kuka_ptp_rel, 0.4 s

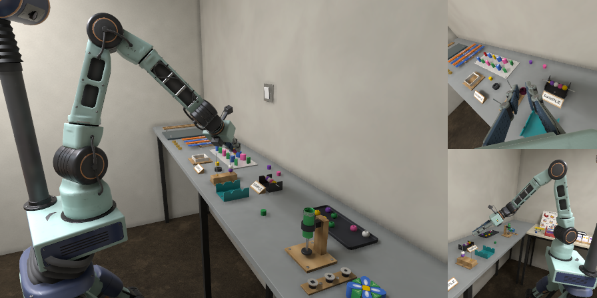R joints -21 15 -37 126 98 39 58, 585 18 175, 70 35 -62, 46 -89 2, 19. Torso joints 320. Base. Camera -106 -868 516, 56 77 -30, 80 -59 -3

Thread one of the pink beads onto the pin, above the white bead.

PTP_REL {A1 1.37, A2 2.89, A3 1.40, A4 -3.34, A5 -7.58, A6 7.47, A7 0.26}
GRIP(13.4)
